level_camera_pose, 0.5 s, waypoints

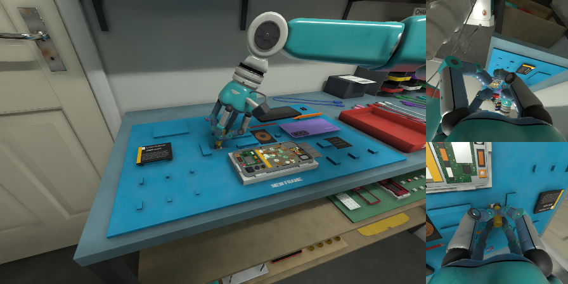R 21 216 338, -35 93 -9, -83 -27 49, 7, tips 0 -9 122, 11 0 122, 0 11 123, -10 0 122. L -237 100 105, 40 91 12, -90 36 25, 6, tips 0 0 123, 19 0 91, 0 -19 91, -19 0 91. Base. Head -27 35. Camera 259, 0 57 82, 100 0 0
R505554334465593491417473549007t500500500i500500500m500500500r500500500 L441525276540591512410536525006t500500500i500500500m500500500r500500500 B500500500 E500500

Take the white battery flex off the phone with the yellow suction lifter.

R508549333466593490417475549000t501522484i469500476m500468475r531500475 L441525277540591512410536525006m500500501
